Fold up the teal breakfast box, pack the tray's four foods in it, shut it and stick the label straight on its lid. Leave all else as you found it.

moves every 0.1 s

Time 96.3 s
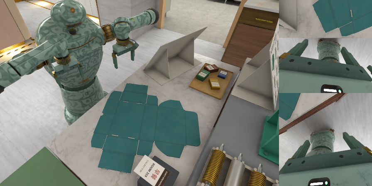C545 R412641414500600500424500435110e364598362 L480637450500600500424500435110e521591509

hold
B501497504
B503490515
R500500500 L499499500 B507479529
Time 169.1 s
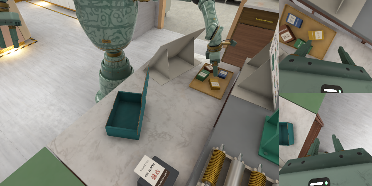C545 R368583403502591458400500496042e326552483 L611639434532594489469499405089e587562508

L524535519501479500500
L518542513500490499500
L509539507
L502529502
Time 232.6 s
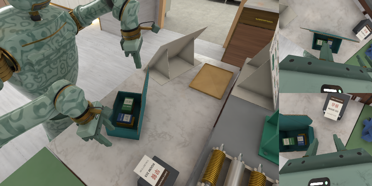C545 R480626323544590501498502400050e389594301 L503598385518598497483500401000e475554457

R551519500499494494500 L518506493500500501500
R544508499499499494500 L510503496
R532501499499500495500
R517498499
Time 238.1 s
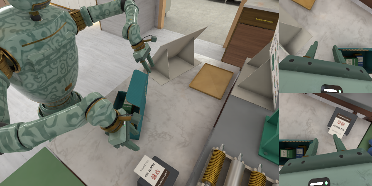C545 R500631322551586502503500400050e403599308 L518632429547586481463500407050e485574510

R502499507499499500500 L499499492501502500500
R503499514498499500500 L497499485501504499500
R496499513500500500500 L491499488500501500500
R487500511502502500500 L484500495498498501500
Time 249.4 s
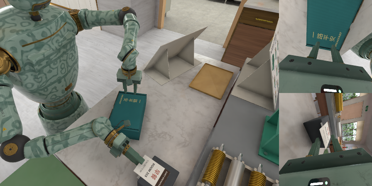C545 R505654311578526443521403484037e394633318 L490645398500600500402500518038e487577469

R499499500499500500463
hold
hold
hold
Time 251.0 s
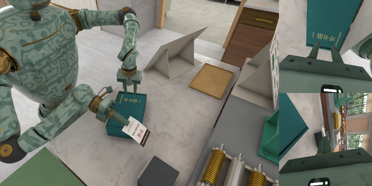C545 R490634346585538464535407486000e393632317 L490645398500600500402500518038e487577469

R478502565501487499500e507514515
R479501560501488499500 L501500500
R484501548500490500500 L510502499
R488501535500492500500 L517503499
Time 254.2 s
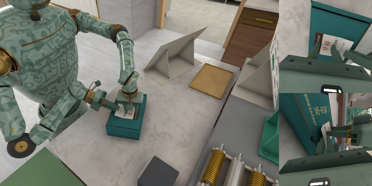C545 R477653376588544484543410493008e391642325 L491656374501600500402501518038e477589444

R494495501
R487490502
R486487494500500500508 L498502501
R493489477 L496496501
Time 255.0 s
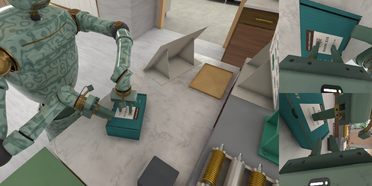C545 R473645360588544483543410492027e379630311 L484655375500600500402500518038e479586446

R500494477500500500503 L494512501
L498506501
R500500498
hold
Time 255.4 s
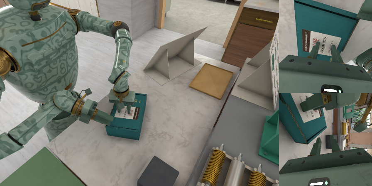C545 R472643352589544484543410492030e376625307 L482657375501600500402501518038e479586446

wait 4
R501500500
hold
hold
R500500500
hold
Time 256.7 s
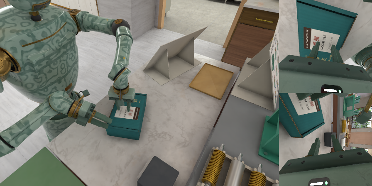C545 R471639345587546484545411492044e373621304 L482651377500600500402500518038e479584447

R487472459501500504529 L507462534500500500510
R488475463500500503500 L510465546
R491482473500500502512 L511471552501500501514
R496490485 L512475553501500501500
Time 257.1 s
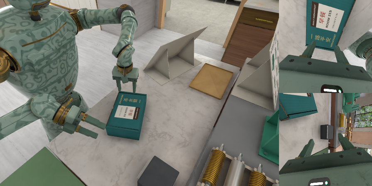C545 R466629330585549484549413491080e360606299 L487637397500600500402500518063e486573466

R499496495500500501500 L510477549501500501512
L508481540
L506486529501500500505
L503492515
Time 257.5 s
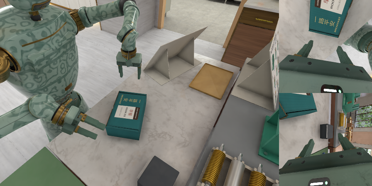C545 R466629330585550484549413491080e359604299 L490630412500600500402500518080e487568483

hold
hold
L500500500
hold
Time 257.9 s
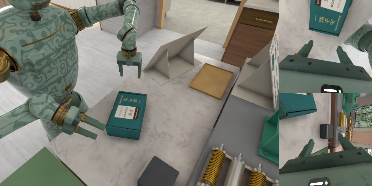C545 R466629330585550484549413491080e359604299 L490630412500600501402500518080e487568484

hold
hold
hold
hold
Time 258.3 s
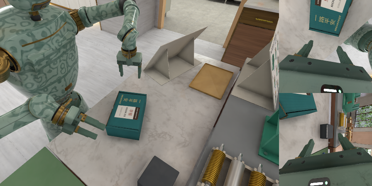C545 R466629330585550484549413491080e359604299 L490630412500600501402500518080e487568484

hold
hold
hold
hold
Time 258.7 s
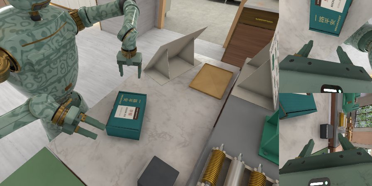C545 R466629330585550484549413491080e359604299 L490630412500600501402500518080e487568484

done
